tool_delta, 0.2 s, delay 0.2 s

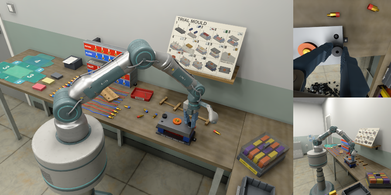R 286 941 998, 6 100 -6, 70 -8 -71, 27. Camera 1059, 1 60 80, 100 -2 0

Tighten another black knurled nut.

R513501500500507413515
